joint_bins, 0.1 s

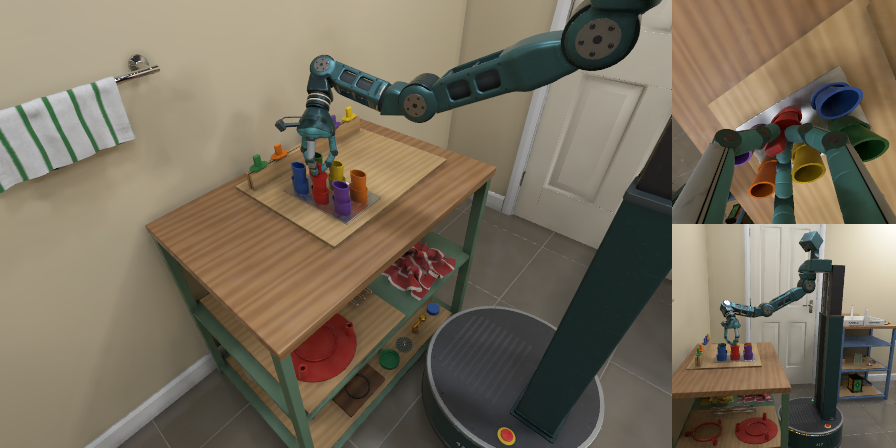R joints -13 55 48 53 -109 89, 578 227 120, -6 19 -98, 48 -85 -19, 8, tips 0 -14 151, 9 5 149, -11 6 150. Torso joints 619. Base. Camera -109 806 679, 56 -52 -65, -71 -70 -6

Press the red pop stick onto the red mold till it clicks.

128 130 122 127 130 125 1 128 127 129 126 128 127 129 130 128 128 128 128 128
